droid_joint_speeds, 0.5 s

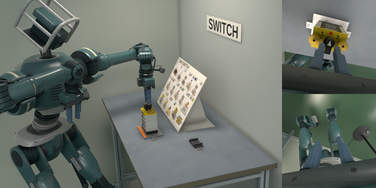R joints 111 41 -89 128 -59 92 -92, 276 -120 1023, -17 -1 -99, 0 -100 1, 33. L joints 92 69 -81 124 97 -99 -75, 362 280 970, -1 0 -100, 77 -64 0, 21. Torso joints 348. Base. Camera 1269 -998 1586, -56 75 -35, 82 57 -7

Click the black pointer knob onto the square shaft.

[0.00, 0.00, 0.00, 0.00, 0.00, 0.00, 0.00, 0.70, 0.17, -0.07, 0.15, -0.10, 0.21, -0.24, 0.03, 0.81, 0.000, 0.000, 0.000, 0.000]
